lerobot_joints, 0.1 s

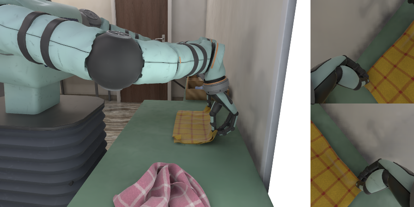R joints 78 32 -67 79 90 -94 87, 559 -49 36, -35 -2 -94, 94 6 -35, 0, tips 12 36 102, 17 47 104, 3 49 104. L joints 63 45 -49 87 88 -100 74, 561 174 39, -34 2 -94, -94 8 35, 0, tips 14 -36 103, 18 -43 104, 4 -44 105. Torso joints 224. Base. Camera 489 -668 297, -15 95 -29, 99 15 -1
{"right_j1.pos": 78.4, "right_j2.pos": 32.2, "right_j3.pos": -66.8, "right_j4.pos": 78.9, "right_j5.pos": 89.8, "right_j6.pos": -94.1, "right_j7.pos": 86.9, "right_grip.pos": 0, "right_thumb_x.pos": 12.4, "right_thumb_y.pos": 36.2, "right_thumb_z.pos": 102.1, "right_index_x.pos": 17.3, "right_index_y.pos": 46.9, "right_index_z.pos": 104.2, "right_middle_x.pos": 3.5, "right_middle_y.pos": 48.6, "right_middle_z.pos": 103.8, "left_j1.pos": 63.5, "left_j2.pos": 44.9, "left_j3.pos": -49.2, "left_j4.pos": 87.3, "left_j5.pos": 88.2, "left_j6.pos": -100.2, "left_j7.pos": 74.4, "left_grip.pos": 0, "left_thumb_x.pos": 13.7, "left_thumb_y.pos": -35.9, "left_thumb_z.pos": 102.9, "left_index_x.pos": 17.7, "left_index_y.pos": -43.1, "left_index_z.pos": 104.0, "left_middle_x.pos": 3.9, "left_middle_y.pos": -44.0, "left_middle_z.pos": 104.6, "t1.pos": 224.0, "forward.pos": 0.0, "left.pos": 0.0, "turn_left.pos": 0.0}

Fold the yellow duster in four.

{"right_j1.pos": 77.8, "right_j2.pos": 30.8, "right_j3.pos": -66.8, "right_j4.pos": 75.8, "right_j5.pos": 88.2, "right_j6.pos": -92.3, "right_j7.pos": 84.5, "right_grip.pos": 0, "right_thumb_x.pos": 14.1, "right_thumb_y.pos": 43.7, "right_thumb_z.pos": 99.1, "right_index_x.pos": 17.3, "right_index_y.pos": 41.2, "right_index_z.pos": 101.8, "right_middle_x.pos": 3.7, "right_middle_y.pos": 47.3, "right_middle_z.pos": 103.1, "left_j1.pos": 63.3, "left_j2.pos": 43.2, "left_j3.pos": -49.3, "left_j4.pos": 84.1, "left_j5.pos": 86.2, "left_j6.pos": -98.3, "left_j7.pos": 71.9, "left_grip.pos": 0, "left_thumb_x.pos": 13.8, "left_thumb_y.pos": -44.8, "left_thumb_z.pos": 99.1, "left_index_x.pos": 17.1, "left_index_y.pos": -37.7, "left_index_z.pos": 101.7, "left_middle_x.pos": 3.6, "left_middle_y.pos": -41.6, "left_middle_z.pos": 103.4, "t1.pos": 224.0, "forward.pos": 0.0, "left.pos": -0.1, "turn_left.pos": 0.0}
